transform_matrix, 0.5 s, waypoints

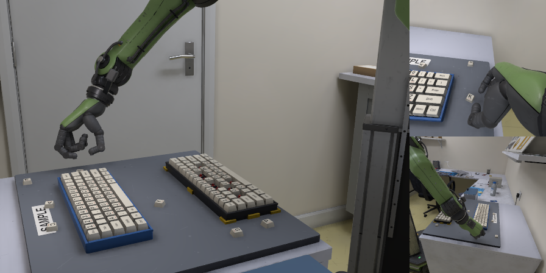R 254 -696 41, 23 35 -91, 55 -81 -17, 13, tips 17 27 106, 17 67 108, 7 43 74, -10 40 66. Base. Camera 1009 -76 364, -88 -38 -28, -40 92 1
matrix: 0.799 0.553 0.234 0.254 0.462 -0.815 0.350 -0.696 0.385 -0.172 -0.907 0.041; gripper: 0.013; thumb: 0.017 0.027 0.106; index: 0.017 0.067 0.108; middle: 0.007 0.043 0.074; ring: -0.010 0.040 0.066
base: 0.000 0.000 0.000

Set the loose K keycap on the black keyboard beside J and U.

matrix: 0.834 0.454 0.315 0.277 0.430 -0.891 0.144 -0.696 0.346 0.015 -0.938 0.012; gripper: 0.014; thumb: 0.017 0.026 0.106; index: 0.018 0.068 0.108; middle: 0.007 0.043 0.073; ring: -0.010 0.040 0.065
